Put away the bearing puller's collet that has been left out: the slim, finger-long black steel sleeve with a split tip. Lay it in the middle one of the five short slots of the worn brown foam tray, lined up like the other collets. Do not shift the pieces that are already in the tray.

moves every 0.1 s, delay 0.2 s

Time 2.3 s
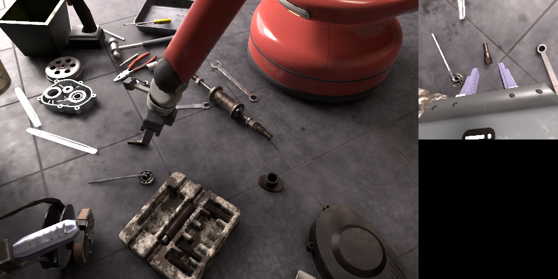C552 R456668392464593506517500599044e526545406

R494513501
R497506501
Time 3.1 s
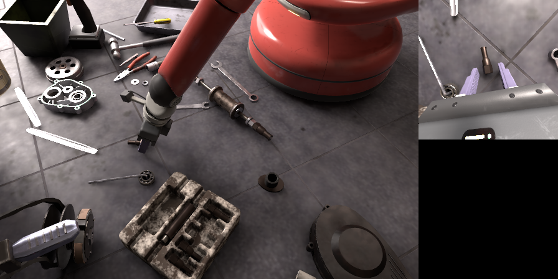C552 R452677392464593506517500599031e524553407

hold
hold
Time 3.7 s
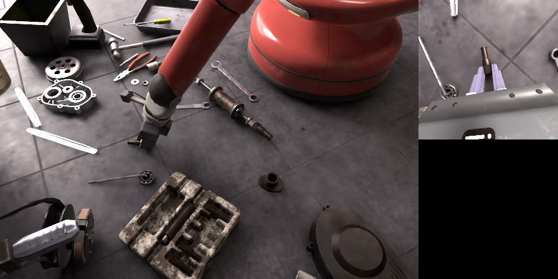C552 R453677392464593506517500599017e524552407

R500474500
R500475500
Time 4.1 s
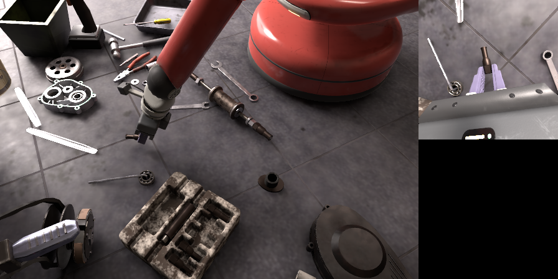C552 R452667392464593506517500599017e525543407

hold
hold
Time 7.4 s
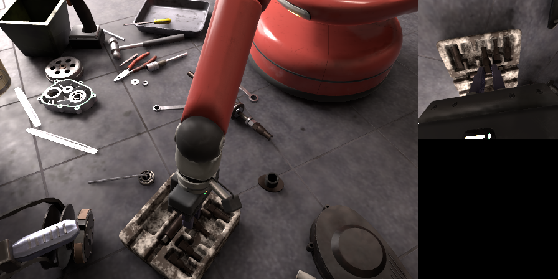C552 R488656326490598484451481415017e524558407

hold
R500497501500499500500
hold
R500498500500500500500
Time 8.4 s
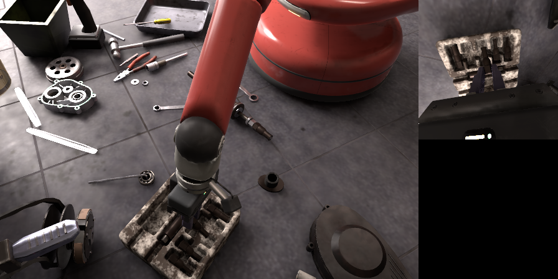C552 R488658325491598484452482415017e525560406

R503516499
R503514499
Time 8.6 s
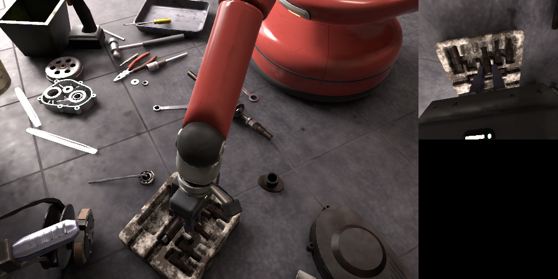C552 R489661325491598484452482414017e526564406

R502510499
R502506500
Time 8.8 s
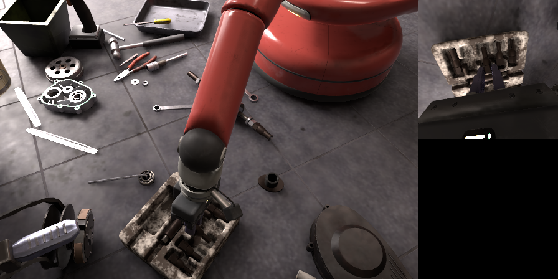C552 R489664325491598484452481415017e528568406

hold
hold
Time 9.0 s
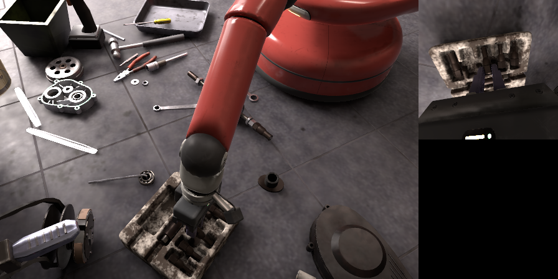C552 R489666325491598484452482414017e529571405

hold
R500498501500500499510
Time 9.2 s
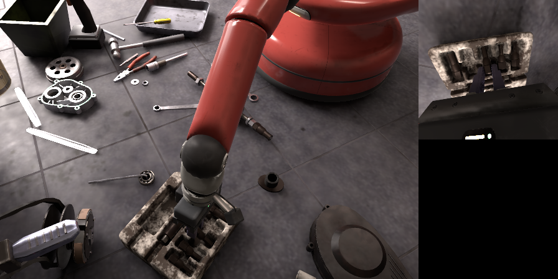C552 R490666324490598484452481414017e529571405

R500498501500500499508
hold
hold
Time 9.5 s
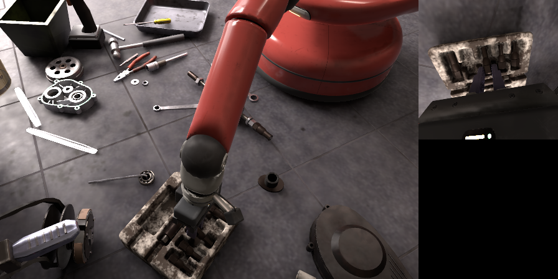C552 R489666324491598484451482414025e530572406

hold
R501492501
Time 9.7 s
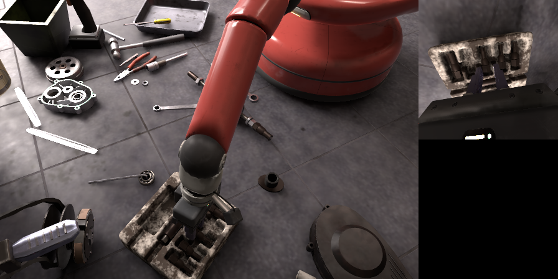C552 R489666324491598484451482414025e530572406

R501483501500500501540
R501469502500500501540
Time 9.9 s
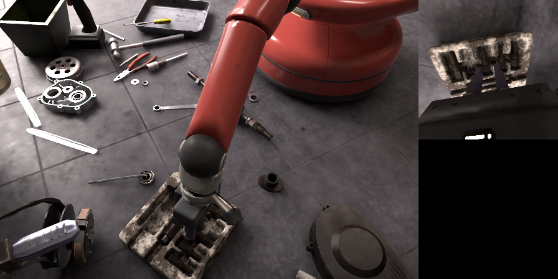C552 R490666325491598484451482414025e529571406

R502460504500500500539
R503453505
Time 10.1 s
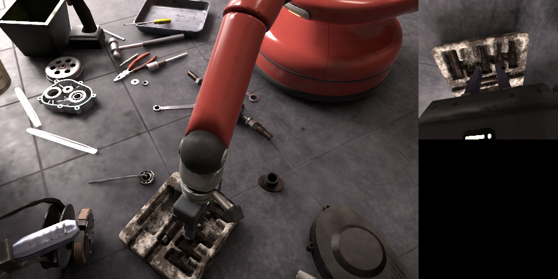C552 R490660325491598484452482414045e527563406

R503453506
R504461506
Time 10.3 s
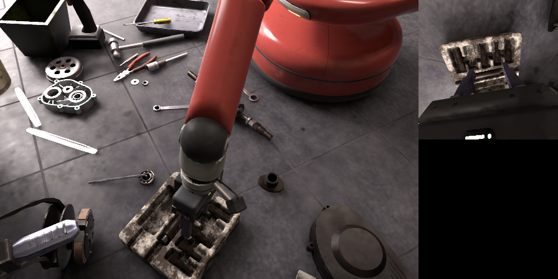C552 R490651326491598484451481415070e524552407

R502471505
R502485503
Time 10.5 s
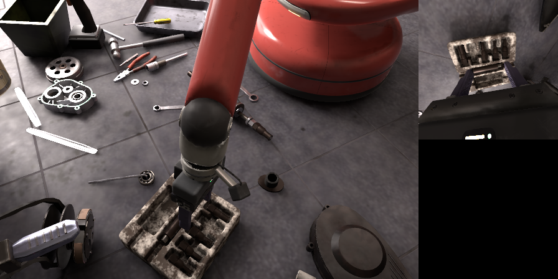C552 R491642327491598484452481415070e523542408

hold
hold
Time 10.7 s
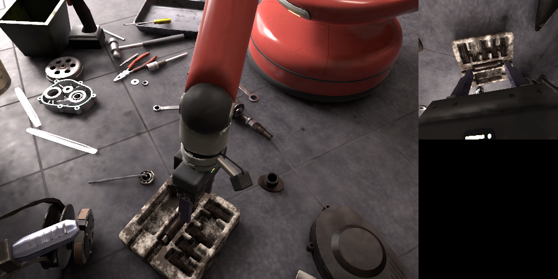C552 R491639327491598484451482415070e522539409

hold
hold
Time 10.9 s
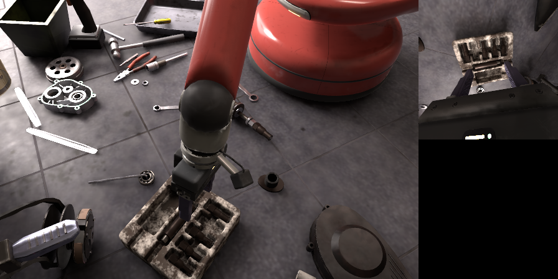C552 R491639327491598484451482415070e522539409

hold
hold
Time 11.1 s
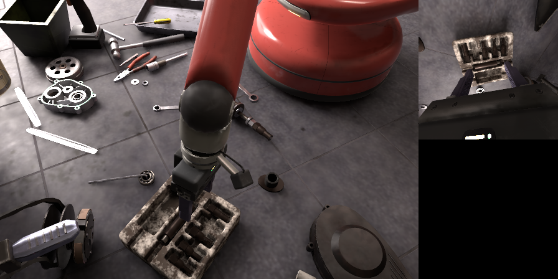C552 R491639327491598484451482415070e522539409

hold
hold
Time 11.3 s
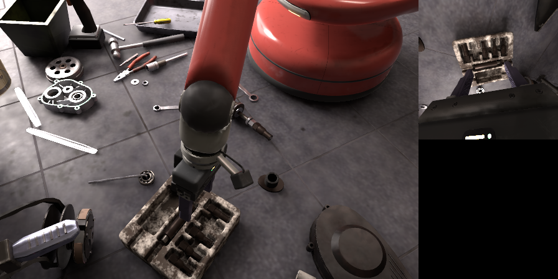C552 R491639327491598484451482414070e522539409

hold
hold
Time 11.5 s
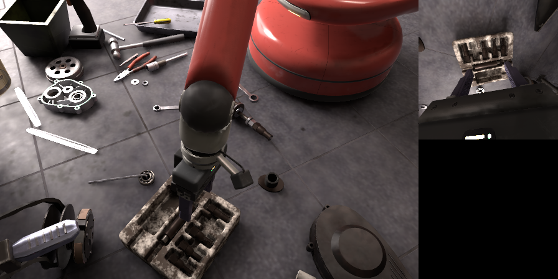C552 R491639327491598484451482414070e522539409

hold
hold
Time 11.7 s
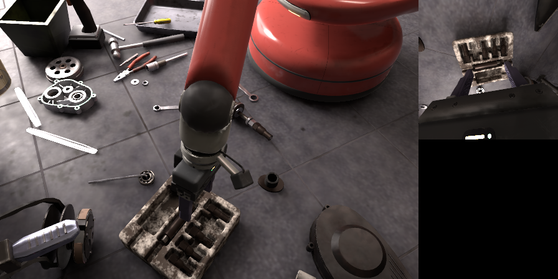C552 R491639327491598484451482414070e522539409

done
